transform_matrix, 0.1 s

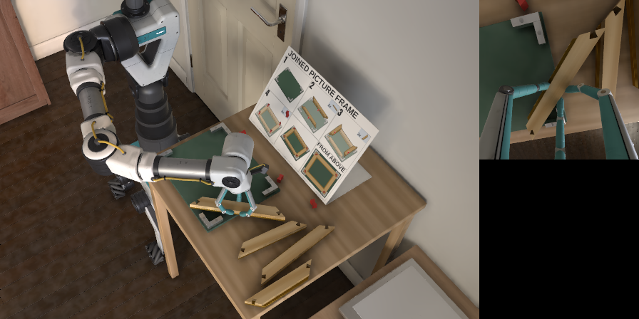R 639 -18 889, 0 0 -100, 76 -65 0, 30, tips 0 -29 199, 13 12 197, -14 11 197. Base. Camera 1371 -480 2322, -50 32 -81, 53 85 1
matrix: 0.649 0.761 0.003 0.639 0.761 -0.649 0.000 -0.018 0.002 0.003 -1.000 0.889; gripper: 0.030; thumb: 0.000 -0.029 0.199; index: 0.013 0.012 0.197; middle: -0.014 0.011 0.197
base: 0.000 0.000 0.000

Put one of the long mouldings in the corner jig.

matrix: 0.701 0.713 0.009 0.625 0.714 -0.701 -0.005 -0.024 0.003 0.010 -1.000 0.922; gripper: 0.012; thumb: 0.000 -0.011 0.194; index: 0.003 0.002 0.193; middle: -0.003 0.002 0.193
